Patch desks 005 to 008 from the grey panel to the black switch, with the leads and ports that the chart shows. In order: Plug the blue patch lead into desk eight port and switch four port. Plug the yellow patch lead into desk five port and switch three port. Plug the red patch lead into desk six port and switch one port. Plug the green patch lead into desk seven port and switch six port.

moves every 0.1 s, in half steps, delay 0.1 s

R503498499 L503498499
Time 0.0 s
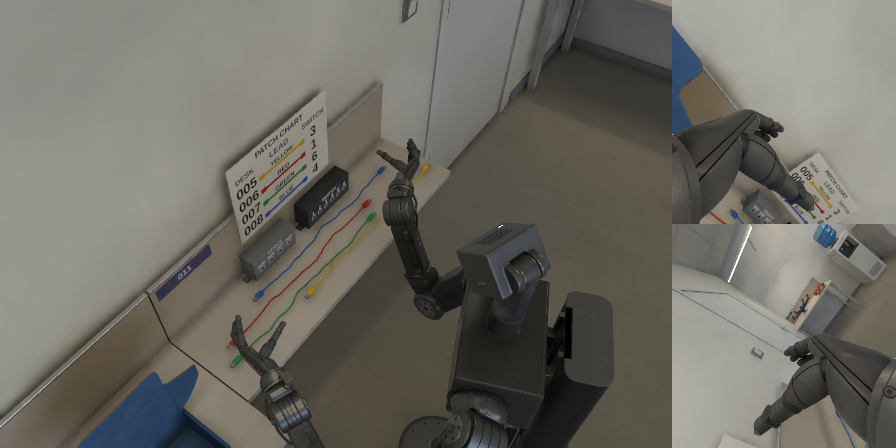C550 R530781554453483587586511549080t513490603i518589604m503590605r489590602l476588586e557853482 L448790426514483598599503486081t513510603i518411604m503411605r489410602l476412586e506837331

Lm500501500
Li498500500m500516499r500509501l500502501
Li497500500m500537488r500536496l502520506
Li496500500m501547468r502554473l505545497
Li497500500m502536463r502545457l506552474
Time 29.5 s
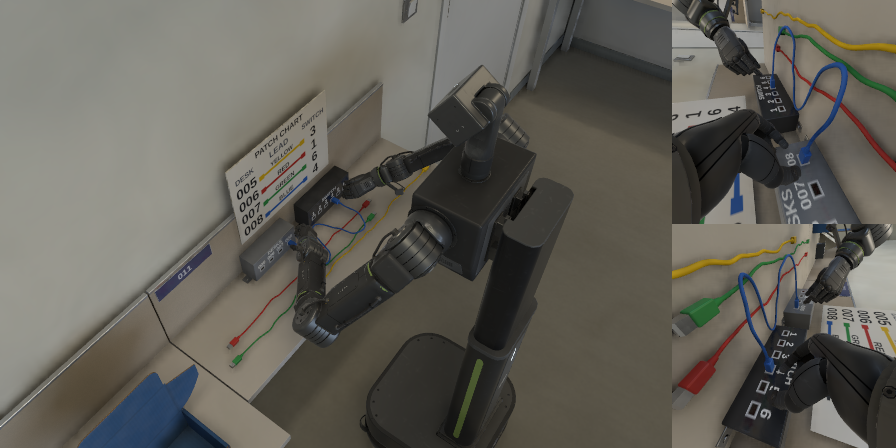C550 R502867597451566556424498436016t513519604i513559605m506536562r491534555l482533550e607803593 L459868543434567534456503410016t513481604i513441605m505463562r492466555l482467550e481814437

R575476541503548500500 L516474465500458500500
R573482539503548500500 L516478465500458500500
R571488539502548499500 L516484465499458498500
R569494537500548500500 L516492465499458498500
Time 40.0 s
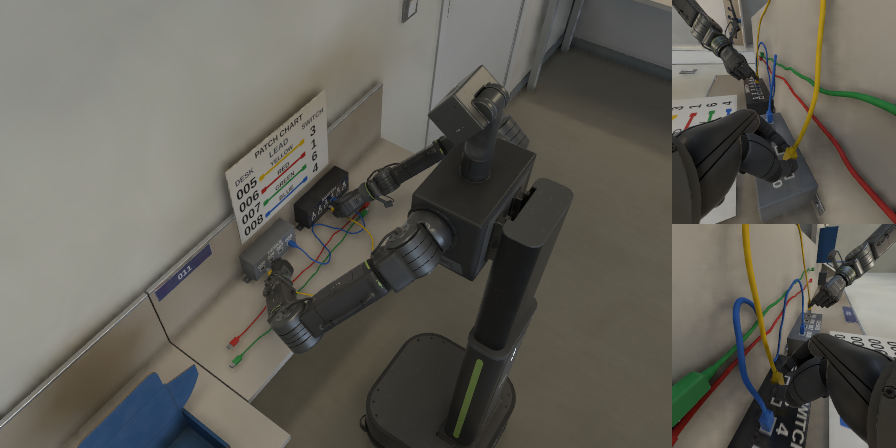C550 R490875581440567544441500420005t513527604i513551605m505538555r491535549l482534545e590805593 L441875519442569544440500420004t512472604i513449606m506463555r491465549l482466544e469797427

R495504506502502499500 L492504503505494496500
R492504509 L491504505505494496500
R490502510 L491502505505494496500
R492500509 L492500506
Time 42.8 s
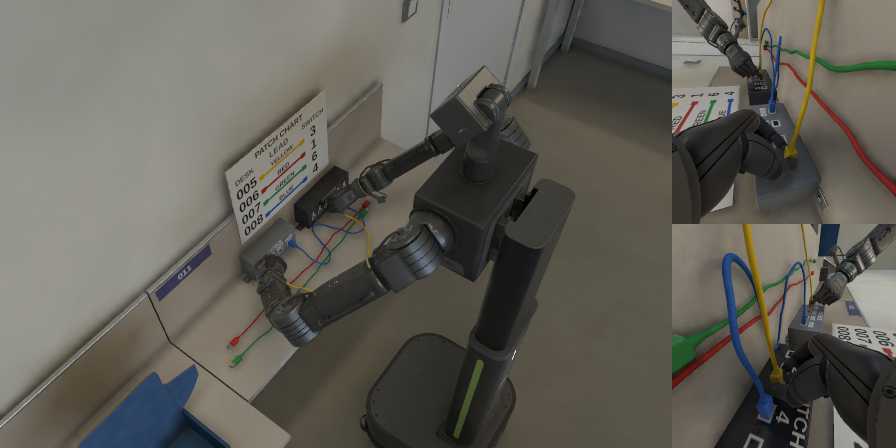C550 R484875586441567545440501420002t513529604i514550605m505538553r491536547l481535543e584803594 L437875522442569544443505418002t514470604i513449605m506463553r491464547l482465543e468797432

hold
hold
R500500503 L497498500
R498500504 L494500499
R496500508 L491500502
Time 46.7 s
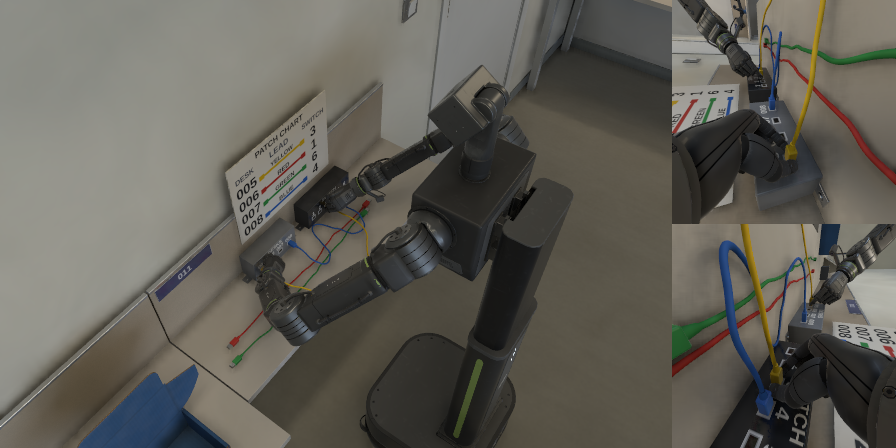C550 R483875588441567545440501420006t514527604i514554605m505538553r491536547l481535543e583803594 L435875523442569544444505418006t512473604i513446606m506462552r491463547l482465543e468797433

Rt499493501i499506500m500499506r500498505l500499502 Lm500501505
Rt499492501i499504500m500498506r500499504l501498505 Li499497500r500502505l501502505
Rt499492501m500499506l500499503 Lm499500505r500501502l500501502
R504498499t499492501m500500504r500498503 L504494499m499500505r500502503l501502503
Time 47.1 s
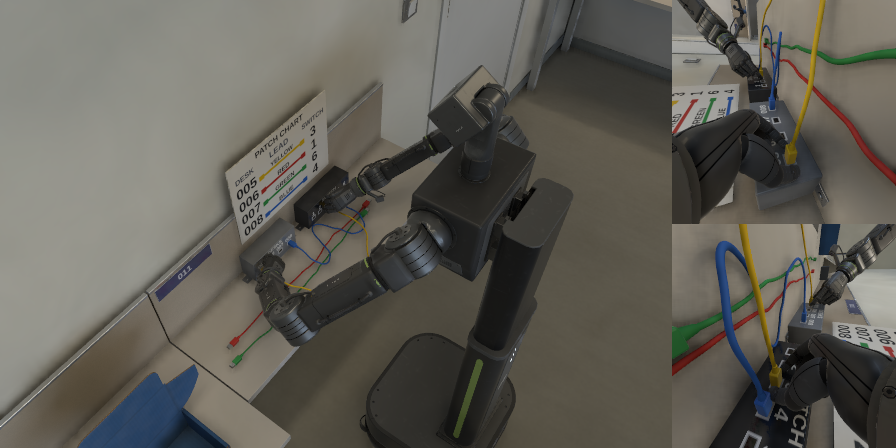C550 R483875587441567545440501420012t513523604i513559605m505536559r491535551l482533546e583803594 L435875523442569544444505418016t512480604i512440605m506463557r492465551l482466546e468797433

R506494498t499492501m500501503r500498503l500500501 L508490497r500501503l500501502
R510486497500502500500t500492501l501500501 L510480490500498500500m500501503r500501503l501500503
R516476495500504500500l501500501 L511472484500494500500m500500502l500500501
R522470493500512500500t501493501r500501501l500500501 L508468474500484500500r500500502l500500501
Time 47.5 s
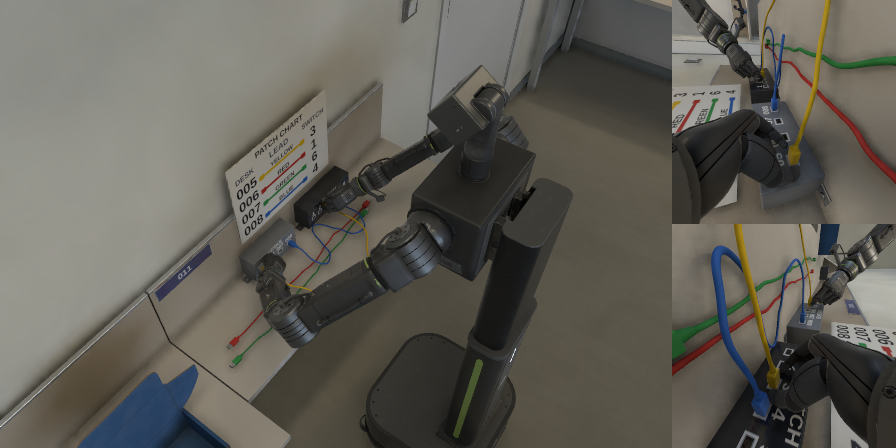C550 R484873587442567546439501421016t512520604i513559605m505536562r491533554l482533548e585802595 L436873521441569543445505417016t512480604i512440605m505464562r492467554l482467549e468796429

R527466492500520500500l500500501 L504468466500476500500l500500501
R525466493500530500500t500501500r500501501l500500501 L495468458498466501500
R526468498501538502500t500504499 L488470451498460501500
R525472503501542502500t500505499l501500501 L482472451498456501500
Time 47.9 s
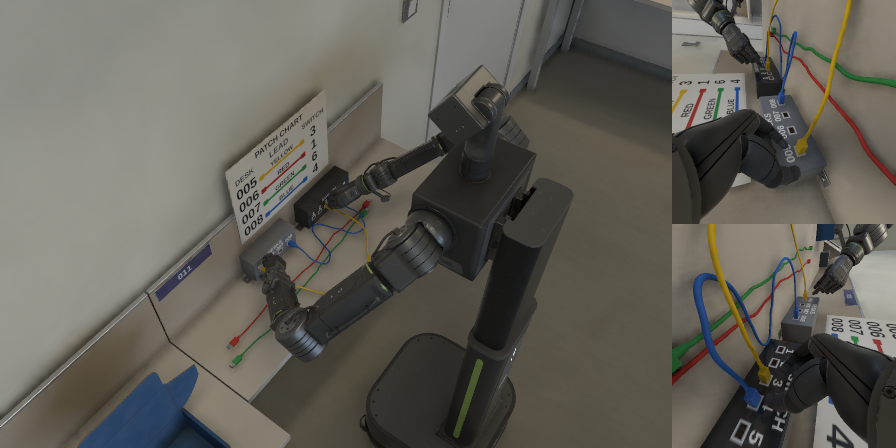C550 R488868586448567552430501429020t513515605i513559605m505537562r491534555l482533549e590803594 L436868516436569534457504410016t512480604i512440605m505463562r492467556l482467550e472797422

R526474505501546502500 L480474447498452501500
R526478505501546502500e524534469 L479480450497452502500
R526484505501548502500 L479486450498450504500
R525490506501548502500 L479492450498450504500
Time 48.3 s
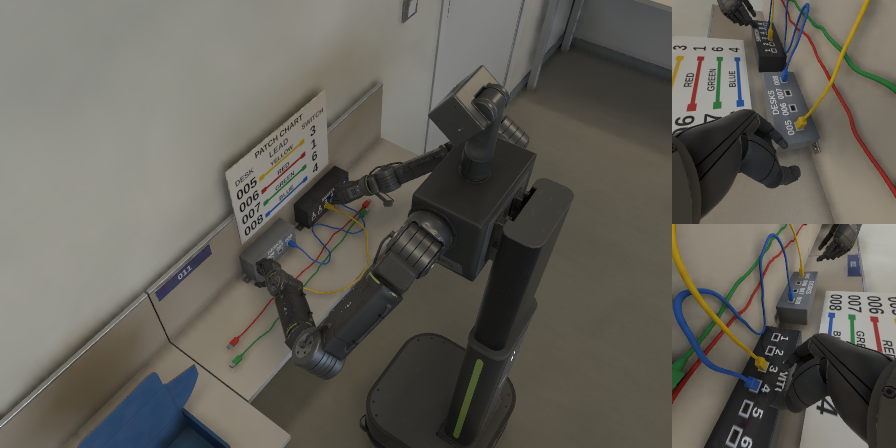C550 R493864587463567564414501449016t513519604i513559605m505537562r491534555l482533550e597810589 L433864507430569514482503402016t512480604i512440605m505463562r492467556l482467550e481803414

R525496506501548502500 L482498451498450504500
R525500506500548500500 L481502452497450502500
R524504504500548500500 L482504453498450501500
R524504504500548500500 L483504455498450501500
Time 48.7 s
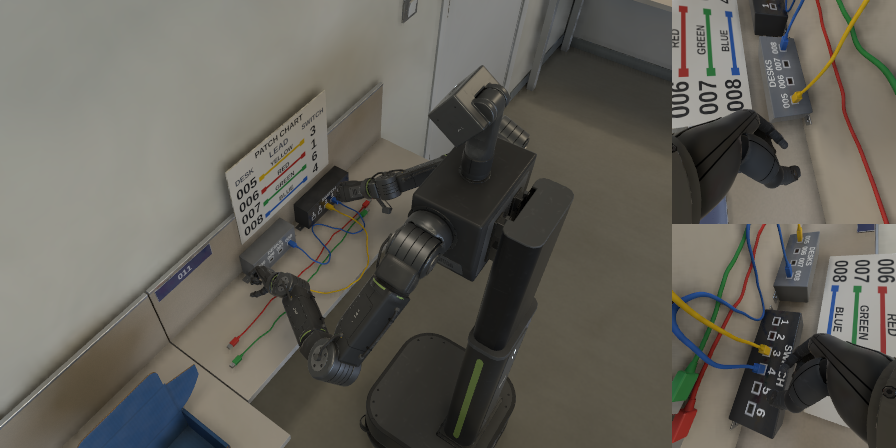C550 R497864589482567572403501475016t513519604i513559605m505537562r491534555l482533550e598815583 L429864498428569493511501401016t512480604i512440605m505463562r492467556l482467550e489810412

R524504504501546502500 L483504455498452504500e529530515
R524504504501546502500 L481504456498452504500
R522504506501548502500 L481504456497452502500
R522506506500548500500 L480506455498450501500
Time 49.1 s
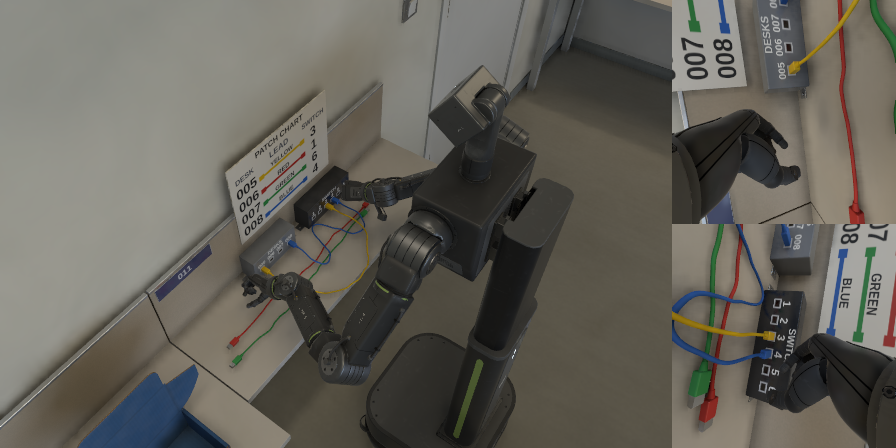C550 R502865590501567574400500502016t513519604i513559605m505537562r491534555l482533550e596821577 L426865489432568472538501408016t512480604i512440605m505463562r492467556l482467550e494815414

R522510506500548500500e475530448 L481508452498450501500
R525516506500546500500e477532437 L478514449497452502500
R528524506502546499500e478534429 L476522446497452502500
R528528506502542499500e481530429 L477528447497456502500
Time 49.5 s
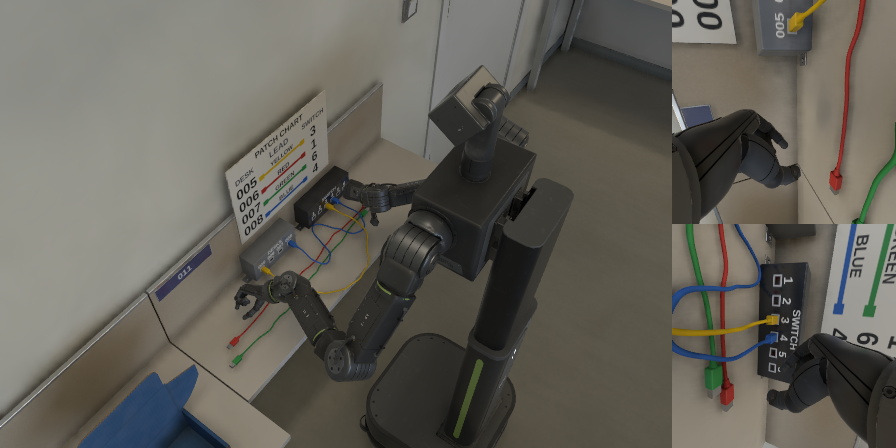C550 R506866592521568571404500529016t513519604i513559605m505537562r491534555l482533550e593825568 L422866480442567454563500422016t512480604i512440605m505463562r492467556l482467550e498819418

R525530506502536499500e482526433 L481530452498462501500
R521526504500526500500e484520444 L485526464498470501500
R515518503500518500500e490514457 L490516475498480501500
R508510501e493510468 L495508486498488501500
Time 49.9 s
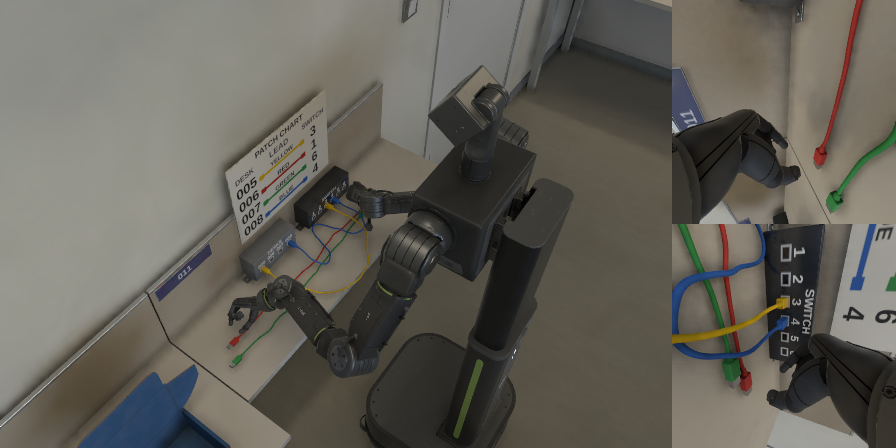C550 R510871593535567565412500547016t513519604i513559605m505537562r491534555l482533550e591830557 L419871472453566442578500437016t512480604i512440605m505463562r492467556l482467550e500822422

R506504501e494506476
Re497504482 L500502497
hold
L503500500
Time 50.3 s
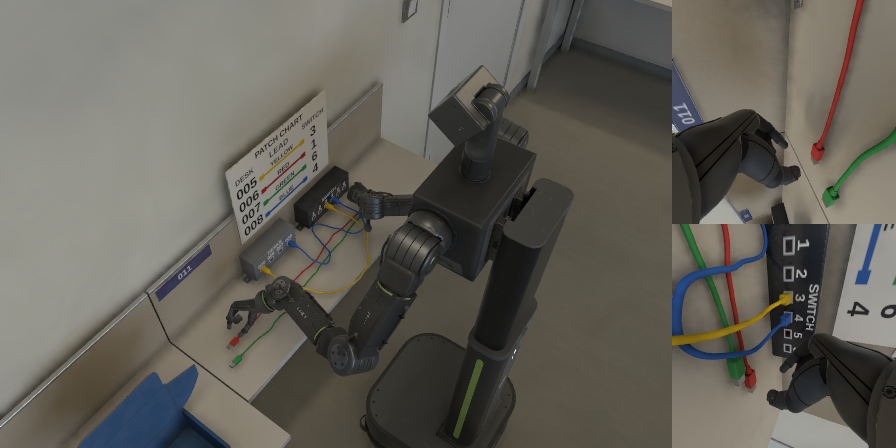C550 R511872593537567564413500550016t513519604i513559605m505537562r491534555l482533550e590831553 L418872470455566440580500440016t512480604i512440605m505463562r492467556l482467550e500823424

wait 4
L503498500
hold
hold
R505510504500506500500 L502504499
R507522510500510500500 L499512498
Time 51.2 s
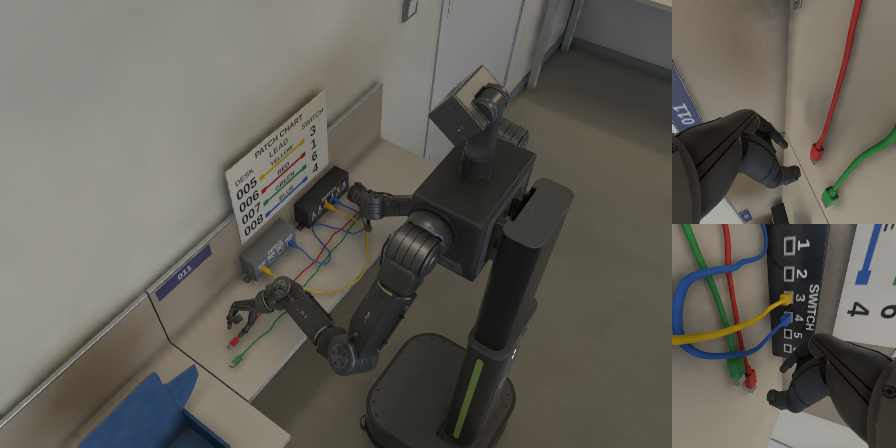C550 R511872593537567564413500550016t513519604i513559605m505537562r491534555l482533550e590832552 L419872470455566440580500440016t512480604i512440605m505463562r492467556l482467550e500823424

R511536514500516500500 L498522497
R512546516500518500500 L495532494500502500500
R510546513500514500500 L495538494
R505538506 L495538494
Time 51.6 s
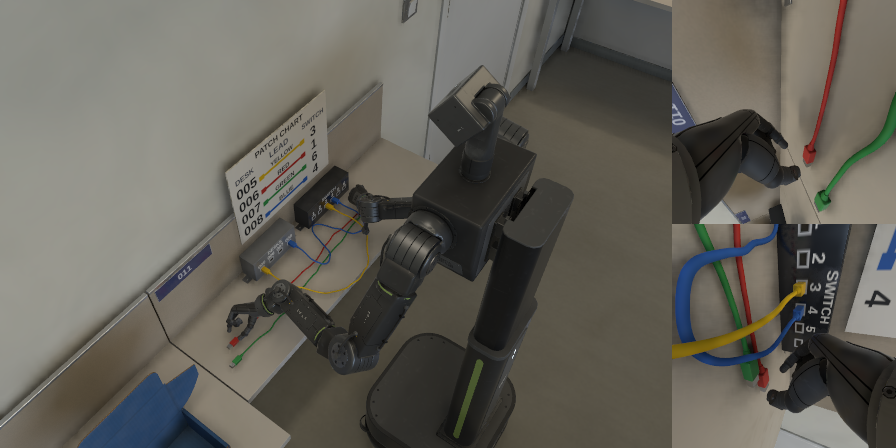C550 R513879596543567560419500558016t513519604i513559605m505537562r491534555l482533550e586832551 L418877469455566440580499440016t512480604i512440605m505463562r492467556l482467550e500823426

R503526500 L499532496
R500514497 L502522499503500500500
R498506494 L503514500
R498502494 L502508499
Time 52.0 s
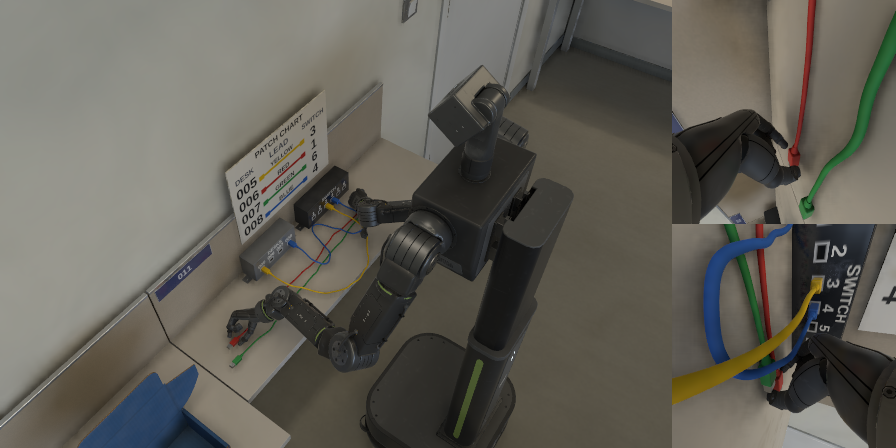C550 R513883595544567560419500559016t512519604i513559605m505537562r491534555l482533550e585832550 L417882469455566440580500439016t512480604i512440605m505463562r492467556l482467550e500824427

R498500494
Rt501502500i501497500
Rt501506499i501493499m500500498r500500498l500500498
Rt501505499i501494499m500500497
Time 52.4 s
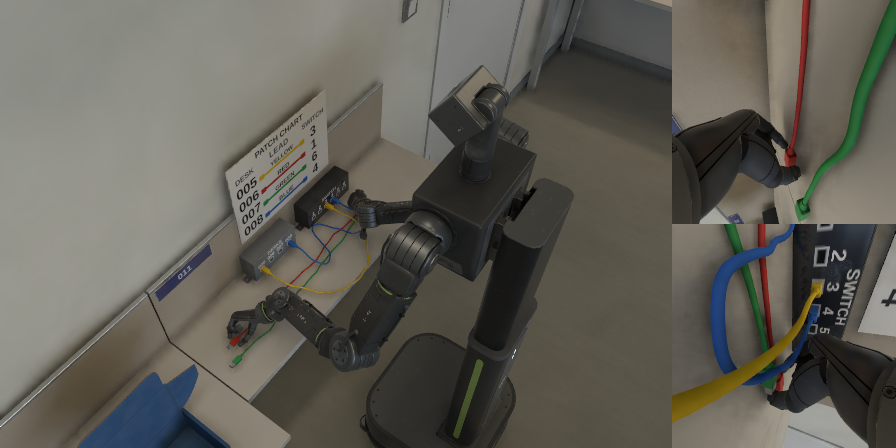C550 R512883595544567560419500559015t512520604i513559605m505537562r491534555l482533550e585832550 L417883469455567441580500439016t512480604i512440605m505463562r492467556l482467550e500824428

Rt501505499i501494499r500500497
Ri500498500m500500497l500500498
Rt500500501i500499500r500500498
Rm500500498r500501498
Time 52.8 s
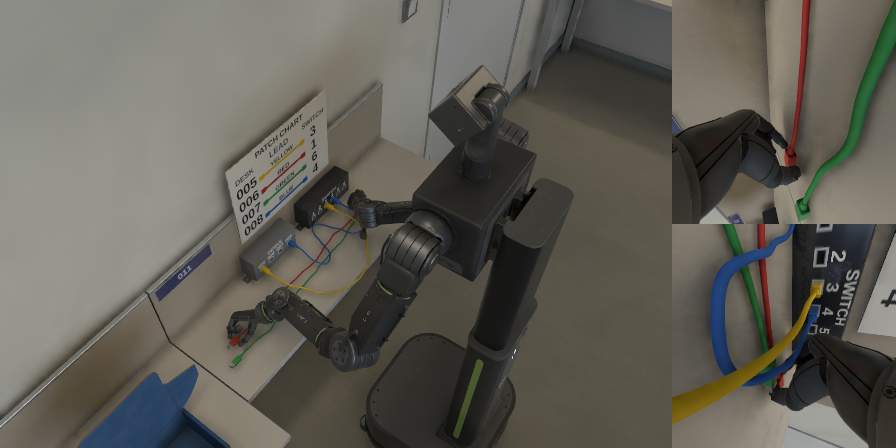C550 R512883595544567560419500559008t513525603i513554605m505537558r492534553l482533547e584832549 L417883469455567441580500439016t512480604i512440605m505463562r492467556l482467550e500824427

Ri500501500
Rt501505499i501494499 Lt500495500i500504500
Rt501510497i501489497m500500499r500501498l500501499
Rt501511497i501488497m500500498l500501498 Li500504500
Rt501510497i501490497m500500498r500500498 Lt500496500i500505500
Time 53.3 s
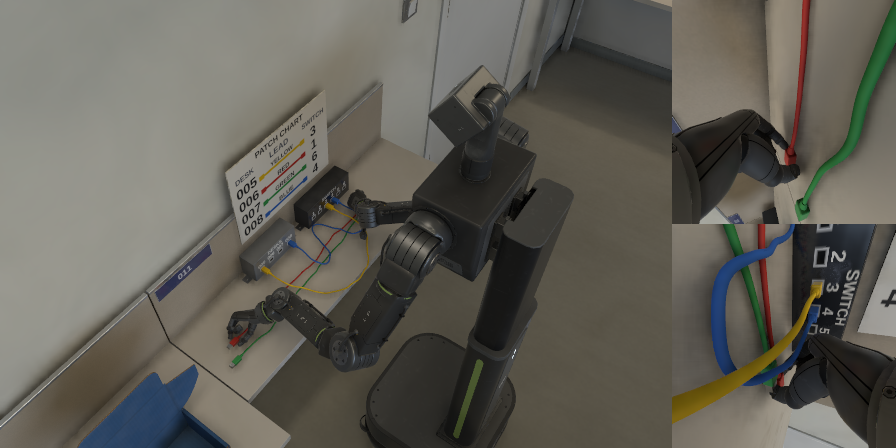C550 R512883595544567560419500559004t513527603i513552604m505536557r492535551l482533546e585832549 L417883469455567441580500439012t512477604i512443605m505463562r492467556l482467550e500824427

Rt501505499i501495499m500500498r500501498l500501498 Lt500496500
Rt500502500i500498500m500501499 Li500505500
Lt500496500i500505500
Rr500500501l501500501 Lt500499500i500502500
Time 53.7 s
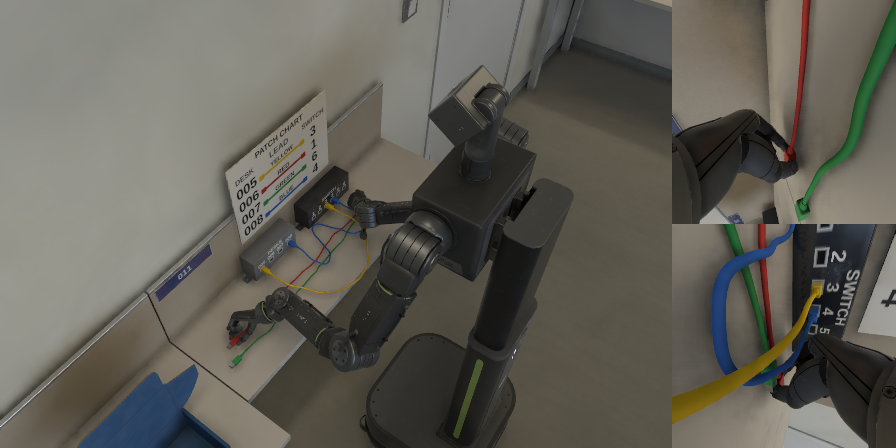C550 R512883595544567560419500559004t512527604i513551604m505537554r492536548l482535544e585832549 L417883469455567441580500439006t512473604i513447605m505463562r492467556l482467550e500824427

Rt501505499i501496499m500500501 Lt501495498i501505498m500500499r500500499l500500499
Lt502490496i502509496m500500497r500500498l501500498
Lt502486495i502512495r500500497
Rt501506499i501494499 Lt501487496m500500497l501500498
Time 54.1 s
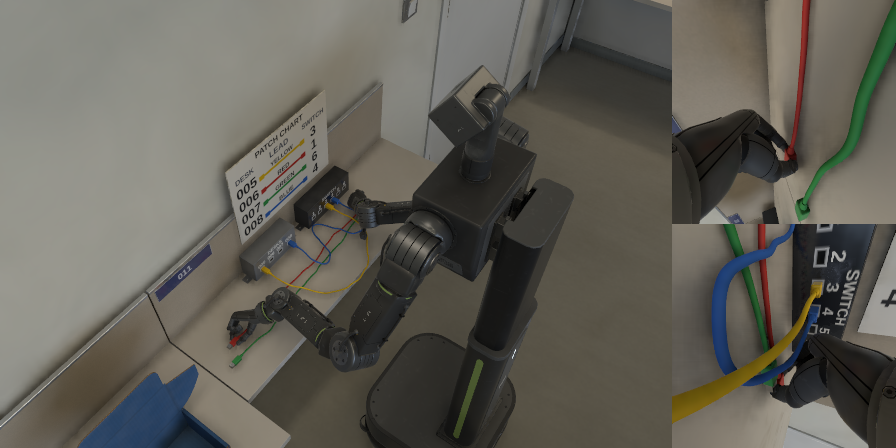C550 R512883595544567560419500559004t513527604i513551605m505537555r492536549l482535545e585832549 L417883469455567441580500439004t513472604i513449605m505463562r492467555l482467549e500824427

R503496500t501507498i501493498r500500499l500500499 L503496500498502501500m500500497r500500498l501500498
R504490499500496500500t501508498i501492498m500500499 L504490499498504501500r500500498
R506480495500492500500t501507498i501493498m500501498r500500498 L508478497500510500500m500500497r500500498l500500498
R510466490500484500500t500504499i500496499m500500499r500500499 L514464495500516500500
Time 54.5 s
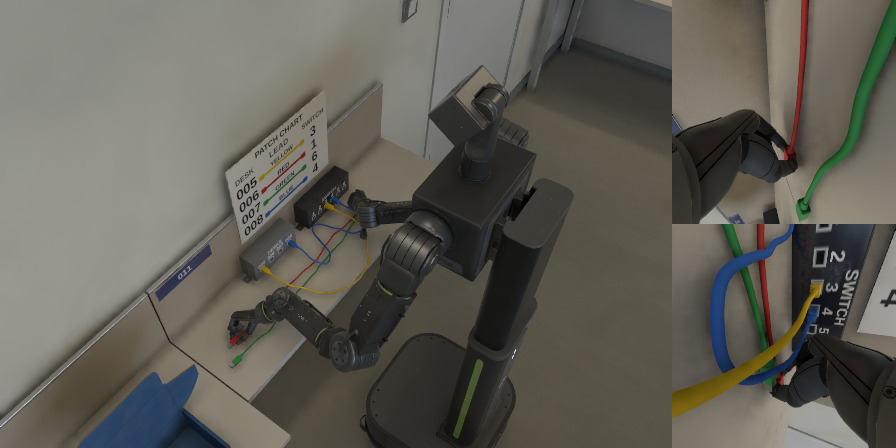C550 R512882595543567560419500559004t513528604i513551605m505537555r492536549l482535544e585832550 L417883469454566441579500439003t513472604i513449605m505463558r492467552l483467547e500824427

R515458481500476500500m500500501 L526456495500524500500m500500498r500500498l500500498
R521454469500470500500r500500501l500500501e566504494 L544454494500530500500m500500498r500500498
R527458454500464500500t501505498i501494498e577506476 L564458498500536500500
R534462439500458500500t501507498i501493497e585504462 L582464502500542500500m500500498r500499498l500499499
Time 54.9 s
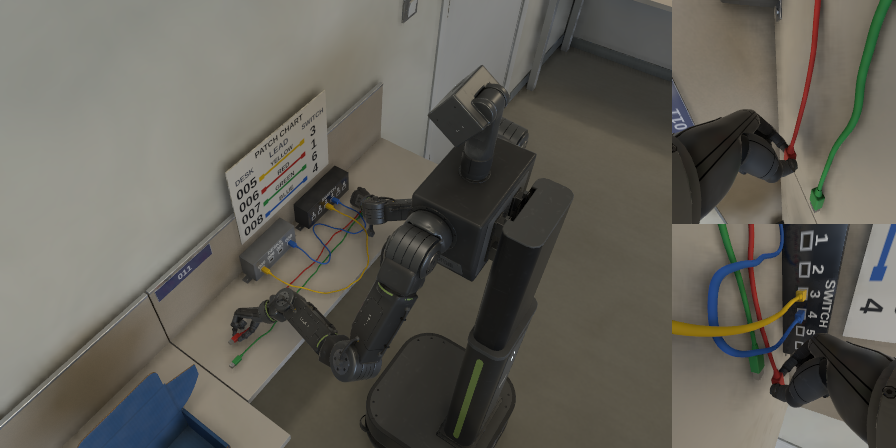C550 R514876592536567565412500548004t513527604i513551605m505537554r492536548l482535544e593832550 L421876468447566447571500430003t512472604i513449605m505463555r492467550l482467545e501821418

R538468428500456500500t501508498i502491497m500500499r500500499l500500499 L598470506500546500500
R539472422503454500500t501509497i502490497 L606472507500548500500
R536476422501452502500t501511497i502489497m500501498 L606476509500548500500
R530478424500452500500t501511496 L601478513500548500500m500499499r500499499l500499499e508446438
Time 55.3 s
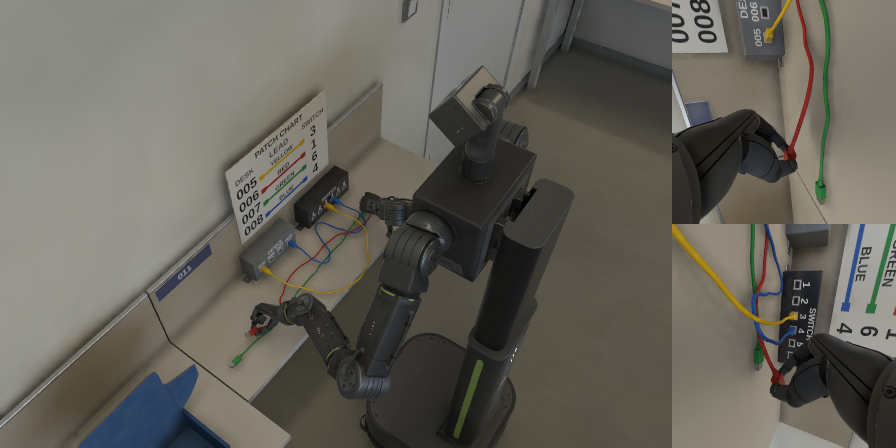C550 R519871581519567571403500525004t513528604i514551605m505537554r492536548l482535544e608832546 L435871470435566462551500414003t512472604i513449605m505463554r492466548l482466544e505814403

R519482430500452500500t501512497i502488496r499501499 L592482525500548500500
R504486439500452500500t501512496 L581486536500548500500
R487490450500452500500 L567492552500548500500
R471496459500452500500 L556496566500548500500t502488496r499499499
